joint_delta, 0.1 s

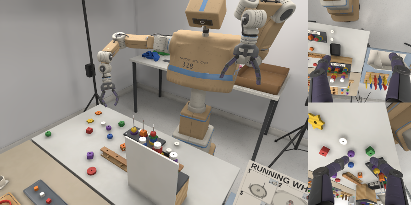R joints 108 87 -125 100 -56 9 -33, 329 -493 933, 23 25 -94, -72 70 1, 46, tips 0 -32 146, 0 31 147. L joints 156 15 -136 87 -78 61 52, 376 249 1284, 3 0 -100, -1 100 0, 126, tips 0 75 146, 0 -74 147. Torso joints 576. Base. Camera 1281 289 1630, -78 -38 -49, -44 90 1

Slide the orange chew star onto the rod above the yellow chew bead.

R460478485348507586321501t500499500i500501500 B500500500
